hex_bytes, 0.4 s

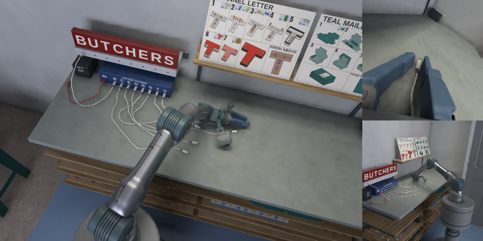R 420 1234 846, 93 36 0, 7 -17 -98, 19. Base. Camera 1255, 6 82 57, 100 -7 0

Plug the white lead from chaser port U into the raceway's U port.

7FF7FC802800800800FFF800800800
